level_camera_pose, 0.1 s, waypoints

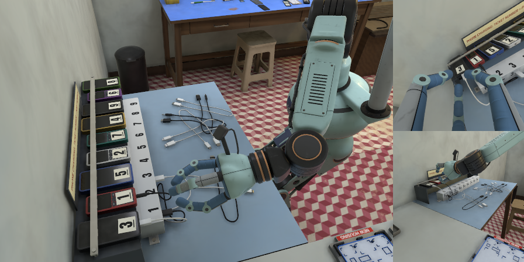R -36 475 358, -95 31 -11, 20 80 57, 26, tips 0 -21 147, 18 11 146, -19 11 147. Base. Camera 672, 0 66 75, 100 0 0
R491619340405531489520580557026t500500500i500500500m500500500 B500500500

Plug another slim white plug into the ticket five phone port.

R493619342408531476508575566049t500485500i513507500m487507500
